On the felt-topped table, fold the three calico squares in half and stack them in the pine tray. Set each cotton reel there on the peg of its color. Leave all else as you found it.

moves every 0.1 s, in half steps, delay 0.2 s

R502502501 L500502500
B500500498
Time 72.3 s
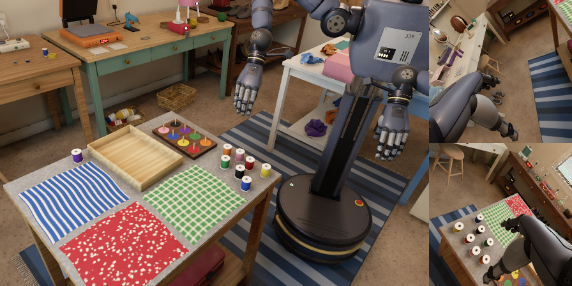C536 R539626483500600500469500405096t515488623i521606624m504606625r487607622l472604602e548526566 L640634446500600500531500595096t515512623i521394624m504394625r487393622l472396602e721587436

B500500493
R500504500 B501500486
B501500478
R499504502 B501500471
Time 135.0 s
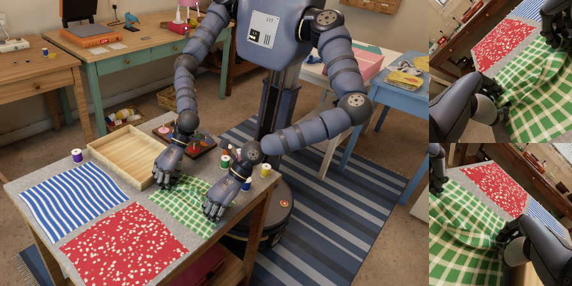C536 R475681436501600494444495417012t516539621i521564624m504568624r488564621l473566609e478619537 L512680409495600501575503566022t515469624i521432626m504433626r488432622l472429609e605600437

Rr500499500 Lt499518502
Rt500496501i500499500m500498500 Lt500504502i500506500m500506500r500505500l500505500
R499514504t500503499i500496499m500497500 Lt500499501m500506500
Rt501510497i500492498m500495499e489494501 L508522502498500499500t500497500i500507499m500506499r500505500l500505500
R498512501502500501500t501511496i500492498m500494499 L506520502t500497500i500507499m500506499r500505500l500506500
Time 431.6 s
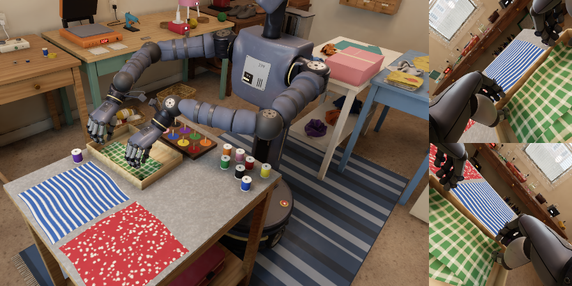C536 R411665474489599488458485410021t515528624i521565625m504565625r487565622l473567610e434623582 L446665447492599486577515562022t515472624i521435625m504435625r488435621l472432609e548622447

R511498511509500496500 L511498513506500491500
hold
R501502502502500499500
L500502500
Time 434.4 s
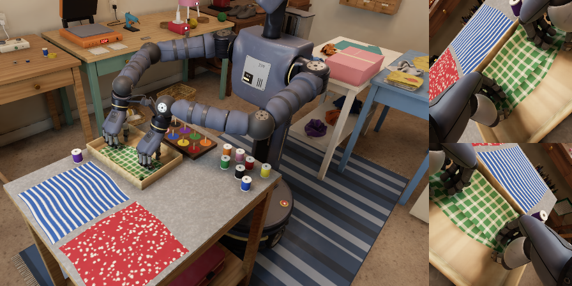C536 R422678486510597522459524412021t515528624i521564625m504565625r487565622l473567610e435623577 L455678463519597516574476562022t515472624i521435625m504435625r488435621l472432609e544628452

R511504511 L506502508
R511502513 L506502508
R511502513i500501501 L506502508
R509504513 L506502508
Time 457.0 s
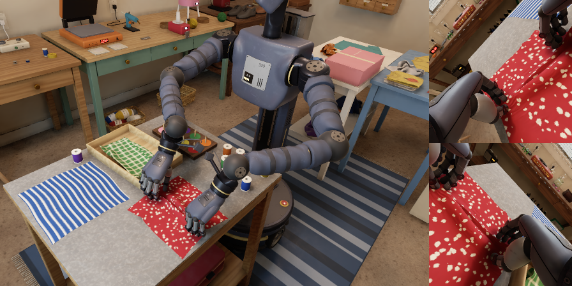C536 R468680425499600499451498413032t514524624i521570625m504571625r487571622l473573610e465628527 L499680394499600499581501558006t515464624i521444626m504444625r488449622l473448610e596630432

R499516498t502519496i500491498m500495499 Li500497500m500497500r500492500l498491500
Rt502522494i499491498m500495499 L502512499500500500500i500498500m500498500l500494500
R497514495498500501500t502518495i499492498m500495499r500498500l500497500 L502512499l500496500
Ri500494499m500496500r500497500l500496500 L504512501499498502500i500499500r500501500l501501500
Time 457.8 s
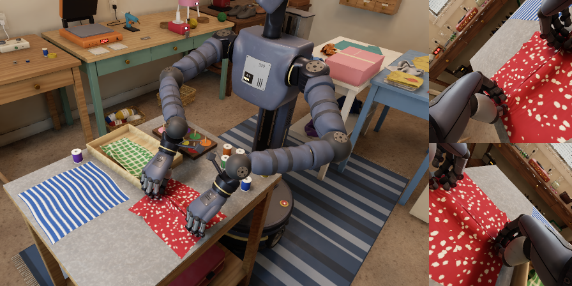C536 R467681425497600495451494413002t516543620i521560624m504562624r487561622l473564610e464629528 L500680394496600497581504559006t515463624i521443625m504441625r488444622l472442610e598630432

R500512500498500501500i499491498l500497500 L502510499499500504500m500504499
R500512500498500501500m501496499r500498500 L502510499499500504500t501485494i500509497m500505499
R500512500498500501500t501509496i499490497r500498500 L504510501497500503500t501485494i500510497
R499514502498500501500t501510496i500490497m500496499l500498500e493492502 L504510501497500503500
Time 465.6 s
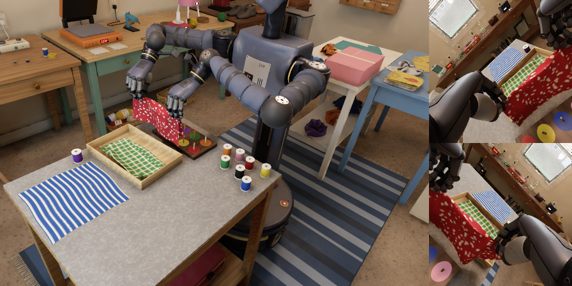C536 R438640509494599486458485410000t516545621i521559625m504558624r487554622l473556610e437613616 L474640482489599491576514564000t516457622i520443625m504446624r488449622l472447610e552610443

R499530502 L499532502
R500524500 L500524500
R500520500 L501520498
R500512500
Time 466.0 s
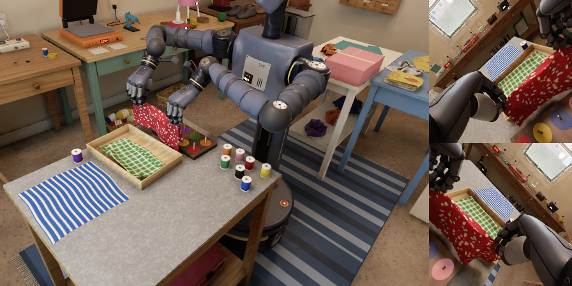C536 R438647510494599486458485410000t516545621i521559625m504558624r487554622l473556610e438615617 L473646482489599491576514564000t516457622i520443625m504446624r488449622l472447610e552614443

R500506500
L502502501500498500500
hold
hold
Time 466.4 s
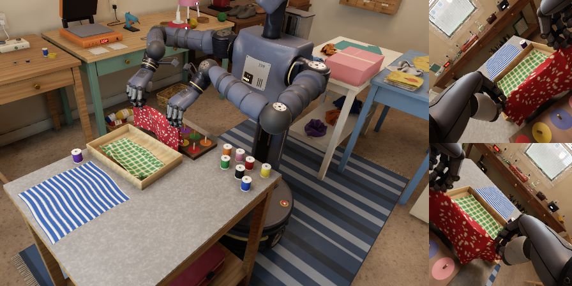C536 R438649510494599486458485410000t516545621i521559625m504558624r487554622l473556610e438616618 L473648482489599491576514564000t516457622i520443625m504446624r488449622l472447610e552616443

hold
hold
R501506498 L498504499
R499510498 L497508497
R495514495 L495514495
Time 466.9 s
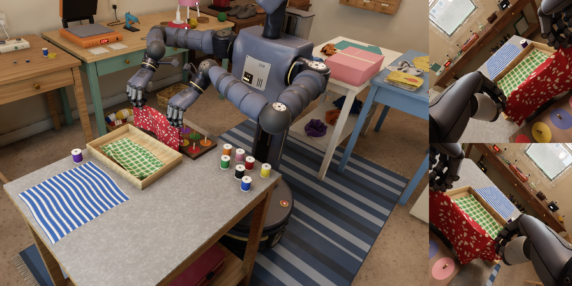C536 R438649510494599486458485410000t516545621i521559625m504558624r487554622l473556610e438616618 L473648482489599491575514564000t516457622i520443625m504446624r488449622l472447610e552616443

R494516492502498501500 L496518491
R492520490 L495520488
R491520487 L491520487
R490520483 L488520484
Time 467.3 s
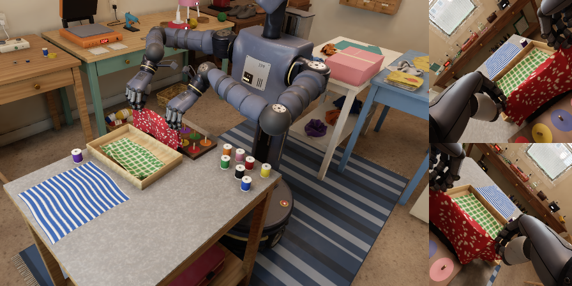C536 R437651508494599487459486410000t516545621i521559625m504558624r487554622l473556610e438617617 L472651481489599491575514564000t516457622i520443625m504446624r488449622l472447610e552617443

R485520479 L487520480
R483520477 L483520477e508498494
R482516474 L482518474
R480514474 L480514474
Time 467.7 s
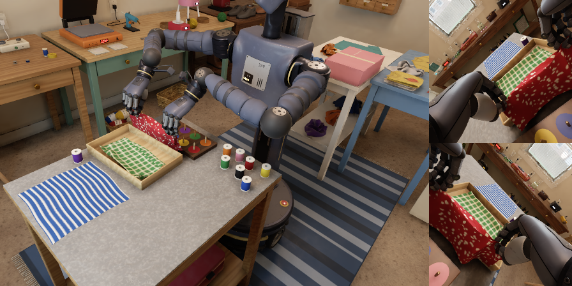C536 R433656504494599487459486410000t516545621i521559625m504558624r487554622l473556610e437619612 L469655477490599491575514564000t516457622i520443625m504446624r488449622l472447610e554619443

R480514474e494498476 L480514474
R480516474e495496474 L481516472
R480516474 L481516472
R480516474 L480514474
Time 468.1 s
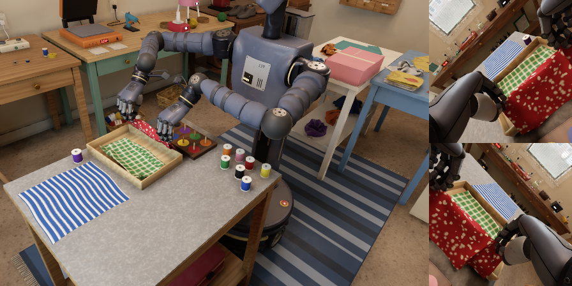C536 R429658499494599487459486410000t516545621i521559625m504558624r487554622l473556610e436620608 L465658472490599491575514564000t516457622i520443625m504446624r488449622l472447610e554620443

R480514474 L482514474
R480514474 L480514474
R482516474 L480516474
R482516474 L482516474499502502500
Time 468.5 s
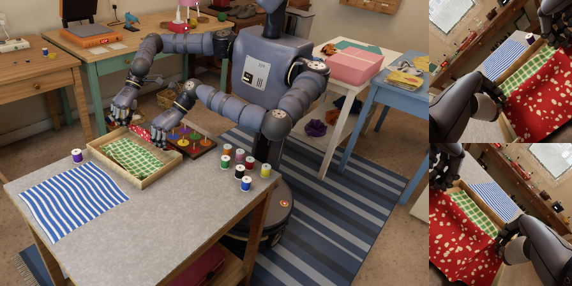C536 R425661493494599487459486410000t516545621i521559625m504558624r487554622l473556610e435621603 L461661466490599491575514564000t516457622i520443625m504446624r488449622l472447610e554621443

R482516476499502502500 L482516474
R483518477 L482518474
R485520477500502500500 L482520476500502500500
R485520479498502499500 L482520476e498498501
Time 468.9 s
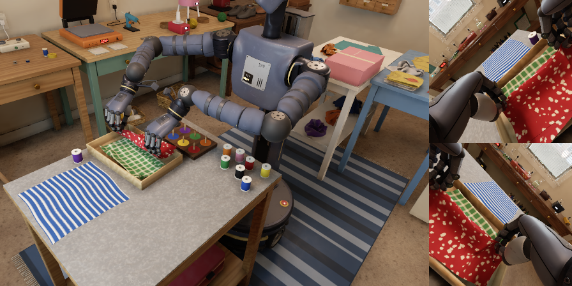C536 R421664488493599487459486410000t516545621i521559625m504558624r487554622l473556610e434623597 L457664460489599491576514564000t516457622i520443625m504446624r488449622l472447610e554623443

R485520479 L483520477e498496501
R488518482500502500500 L486518482500502500500
R490518485 L490518485
R491516487 L491516487
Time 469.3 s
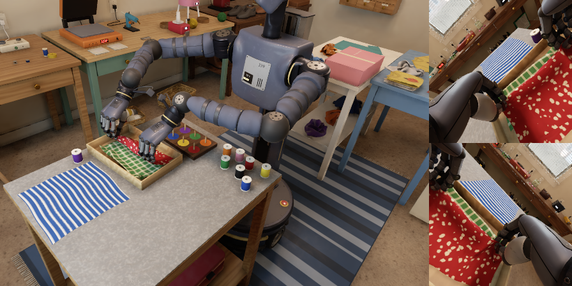C536 R417668483494599487457486411000t516545621i521559625m504558624r487554622l473556610e434625592 L453668455489599491577514562000t516457622i520443625m504446624r488449622l472447610e553624444

R494514490499502502500 L491514489
R496512493 L494512492
R497510495 L495508495
L499506498
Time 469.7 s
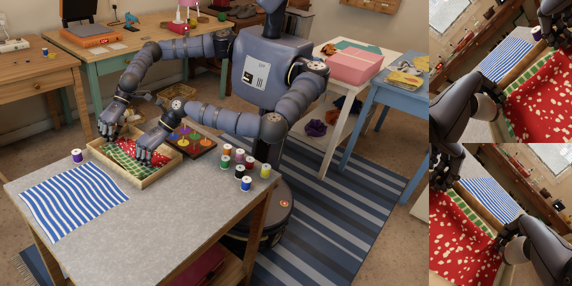C536 R416671481493599487457485411000t516545621i521559625m504558624r487554622l473556610e434626590 L451671453489599491577514562000t516457622i520443625m504446624r488449622l472447610e552625445

hold
hold
hold
hold
R499502498 L499502498500502500500
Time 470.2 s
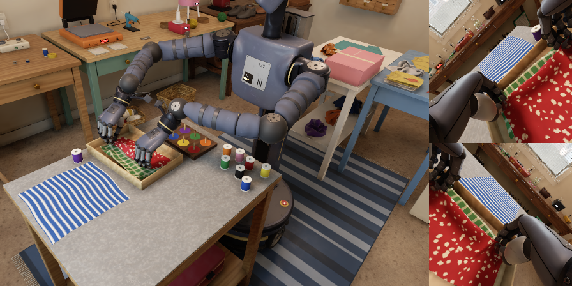C536 R416672480493599487456485411000t516545621i521559625m504558624r487554622l473556610e435627589 L450671452489599491577514562000t516457622i520443625m504446624r488449622l472447610e552626445

R495504497501502498500 L495502495
R493504494 L492504490500502500500
R494506492500502500500 L491506489499504502500
R492508490500502500500 L491508487
R492508490500502500500 L491510487500502500500
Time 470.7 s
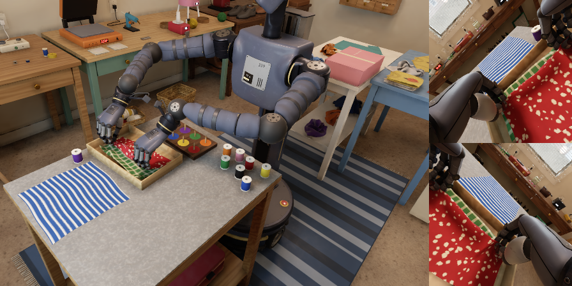C536 R415672480494599487456486412000t516545621i521559625m504558624r487554622l473556610e435627588 L449671451489599492578514561000t516457622i520443625m504446624r488449622l472447610e552626445

R494508492500504500500 L491510489500502500500
R494510492 L491508489499504502500
R494510492498502501500 L491508489
R496510493498502501500 L491510489498502501500
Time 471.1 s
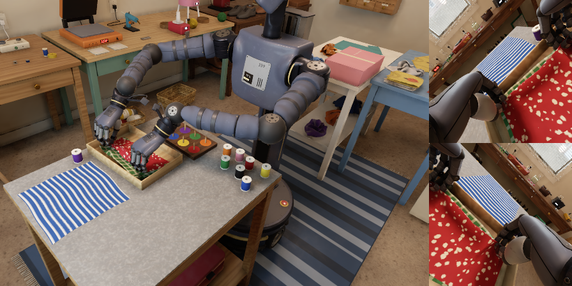C536 R413673478493599488454486412000t516545621i521559625m504558624r487554622l473556610e435628585 L447673449489599492579514559000t516457622i520443625m504446624r488449622l472447610e551627446

R497510495498502501500 L491510494
R499508496t501511496 L495508497
R500506500t501509497i499490497m500496499 L500506500t501489496i500509497m500502499r500499500l500498500
R503504505500502500500t501508497 L505504503t500501500i500502499m500497500r500493500l500495500
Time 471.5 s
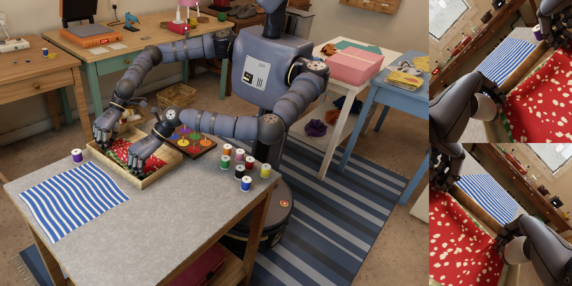C536 R412675476492599486453484413000t516545621i521559625m504558624r487554622l473556610e435629584 L445675446487599491580516558000t516457622i520443625m504446624r488449622l472447610e550628447

R504502507t500504499i499493498m500497499r500501500l499502500 L507504504t499509502i500497500m500494501r500492500l500491500
R504502507t500494501i500499499m500502499r500506500l499506500 L507502504500502500500t499511502i500496500m500494501r500492500l501494499
R502502507t499487503i500504500m500505500r500508500l499508500 L507502504t499513502i500492501m500493501r500492500l500494500
R503500505t499487503r500507500l500507500 L505500503t500506501i500495500m500496500r500495500l500495500
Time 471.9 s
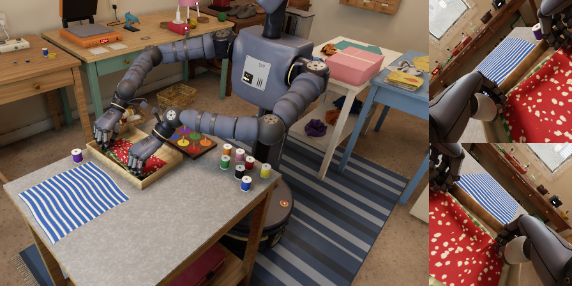C536 R412676477492599486452484414000t516544621i521559625m504558625r487554622l473556610e435629585 L446675447487599491580516558001t516459623i521443625m504443625r488443621l472442610e551628446

R503494503t499489502i500506501m500505501r500506500l500506500 L503494503t500504500i500496500m500497500r500496500l500494500
R501488502e496482501 L502488501l500496500
R498482499t500498500 L501482498m500499500e499480496
R497476497 L499476498e499476496
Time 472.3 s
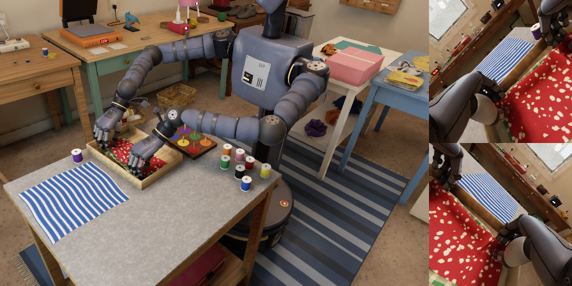C536 R413675478492599486452484414017t515531624i521563625m504563625r487563622l472565610e435629586 L447675448487599491581516557019t515470624i521436625m504436625r488436621l473435609e552628446

R497472497 L497470497e497474497
R499470498 L498468499
R500468500 L498468499
R500472500 L500472500
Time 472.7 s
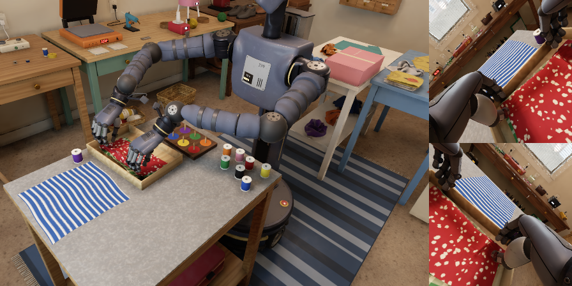C536 R412670478492599486452484414021t515529624i521564626m504565625r487565622l472567610e434626586 L447669447487599491581516557021t515471624i521435625m504435625r488435621l473433609e551624445

R500476500 L500478500
R500484500 L500484500
R500492500 L500492500
hold
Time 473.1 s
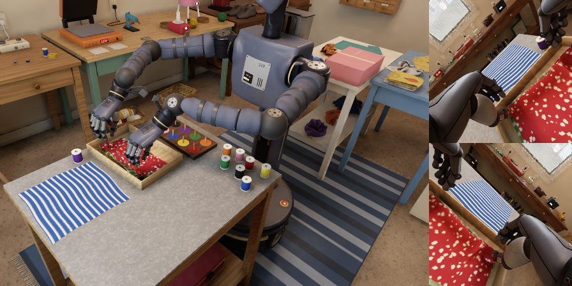C536 R412663477492599486452484414021t515529624i521564626m504565625r487565622l472567610e434623586 L446662447487599491581516557021t515471624i521435625m504435625r488435621l473433609e551621445

hold
hold
Lt504498501i501496501m500499500
Lt528486497i502478501m500488503r500494501l500499500
Lt546468485i504446491m500455503r498472503l496489500
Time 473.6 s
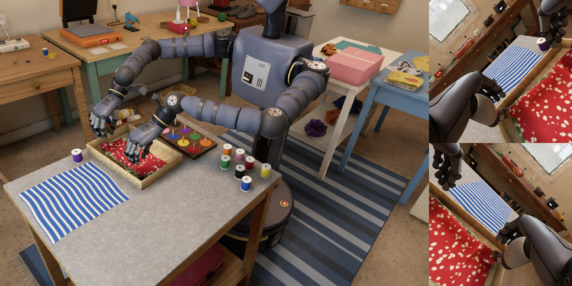C536 R412662477492599486452484414021t515529624i521564626m504565625r487565622l472567610e434623586 L446662447487599491581516557021t515471624i521435625m504435625r488435621l473433609e551621445

Lt545451468i504435477m500428488r496444494l491469494
Lt519444458i503453476m501432476r496434478l489456484
Lt495454463i502477483m501458475r497456478l492464482
Lt491476479i501491492r499480486l496477483
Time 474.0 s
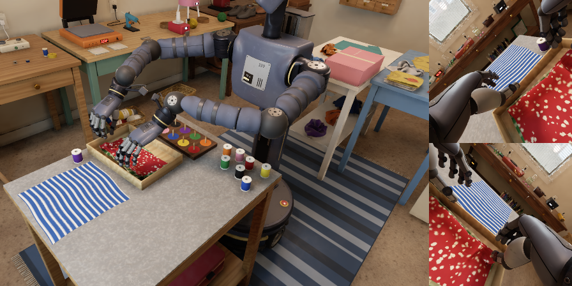C536 R412662477492599486452484414021t515529624i521564626m504565625r487565622l472567610e434623586 L446662447487599491581516557042t568432603i525374613m504376624r485391622l466411607e551621445

Lt491491494i501493493m500494493r499491491l499490491
Lt494497499l500494494
L499504496l500497497
L496504491
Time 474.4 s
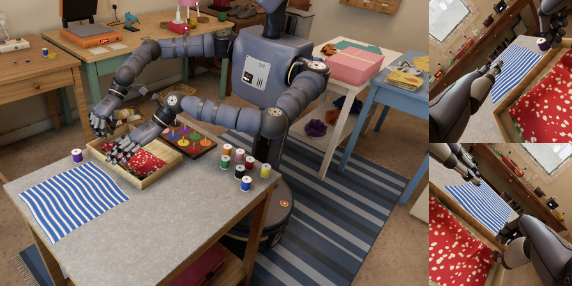C536 R412662477492599486452484414021t515529624i521564626m504565625r487565622l472567610e434623586 L446662447487599491581516557030t559397575i527357598m504348602r482357599l460379587e551621445

L492508483
L490512477
L486516467498502499500
L483520462
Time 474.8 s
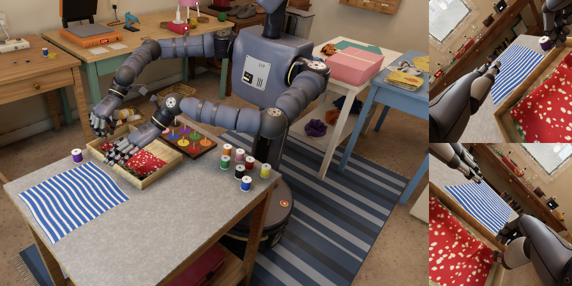C536 R412662477492599486452484414021t515529624i521564626m504565625r487565622l472567610e434623586 L445663444487599491581516557029t556396574i527356597m504347602r482356598l460377585e551621445

L482524460
L483526462498500499500
L485528463
L485530465498502499500
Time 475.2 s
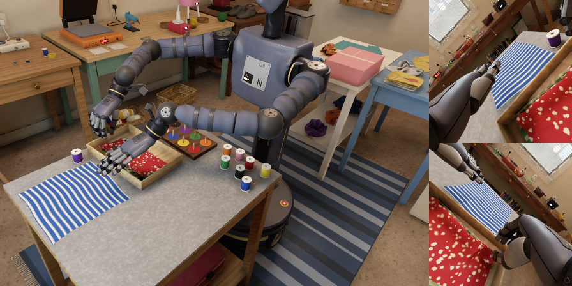C536 R412662477492599486452484414021t515529624i521564626m504565625r487565622l472567610e434623586 L441667436488599490581516556029t556396574i527356597m504347602r482356598l460377585e549623447

L484532467498502499500
L486536467
L487540470498500499500
L489542472496500499500
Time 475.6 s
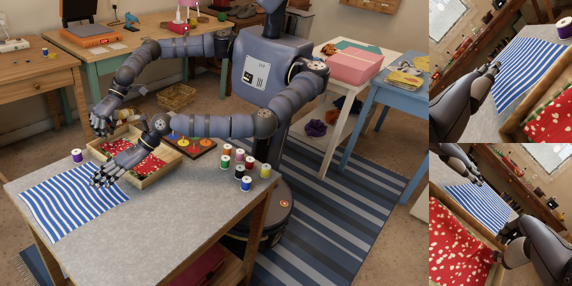C536 R412662477492599486452484414021t515529624i521564626m504565625r487565622l472567610e434623586 L438673429489599489582515555029t556396574i527356597m504347602r482356598l460377585e545625450

L488544474
L491546479
L493544486
L496538491
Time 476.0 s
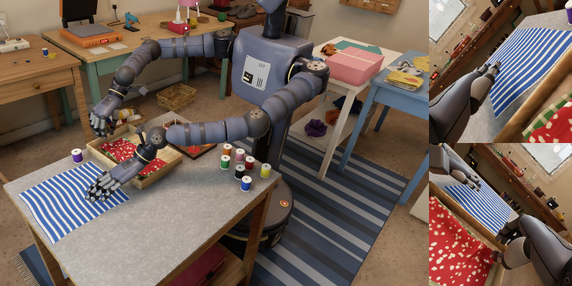C536 R412662477492599486452484414021t515529624i521564626m504565625r487565622l472567610e434623586 L435683422490599488582516555029t556396574i527356597m504347602r482356598l460377585e539630457

L497532495
L499524498
L500516500
hold
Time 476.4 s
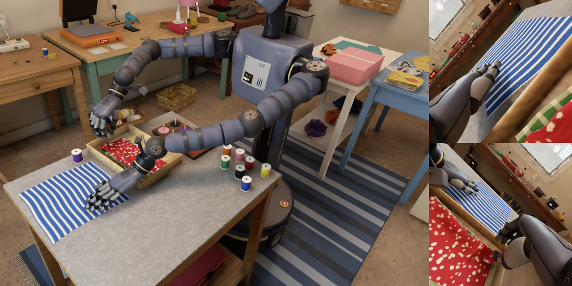C536 R412662477492599486452484414021t515529624i521564626m504565625r487565622l472567610e434623586 L435689421489599488582516555029t556396574i527356597m504347602r482356598l460377585e537632460

hold
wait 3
L498504499
L500506500
L502506499
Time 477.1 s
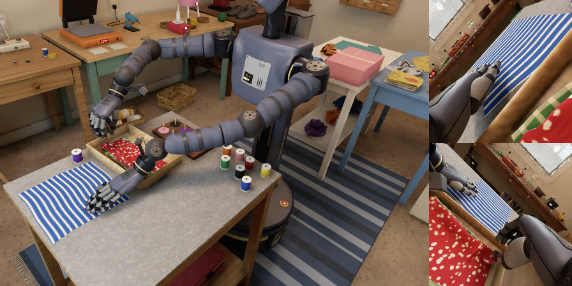C536 R412662477492599486452484414021t515529624i521564626m504565625r487565622l472567610e434623586 L435691421489599487582516555029t556396574i527356597m504347602r482356598l460377585e536633461

L506504493m500500501
L511504491e511490482
L516504488
L518502486
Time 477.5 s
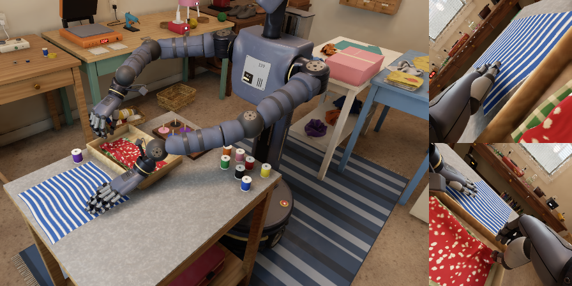C536 R412662477492599486452484414021t515529624i521564626m504565625r487565622l472567610e434623586 L435691421489599487582516555030t556396574i527356597m505346601r482356598l460377585e537634461

L521504485
L523504483m499502502
L526504480
L530502475m499502503
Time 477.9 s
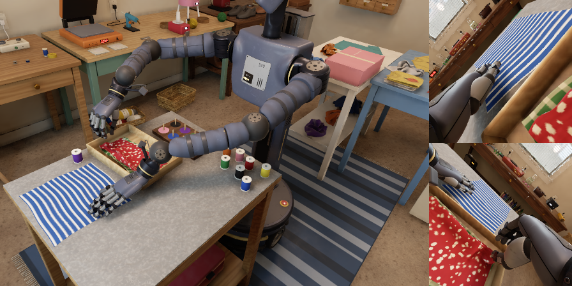C536 R412662477492599486452484414021t515529624i521564626m504565625r487565622l472567610e434623586 L439691418489599487582516555030t556396574i527356597m505346601r482356598l460377585e541633456

L532502473m499502503
L534502474
L533504476m499503503
L534504474m499502502
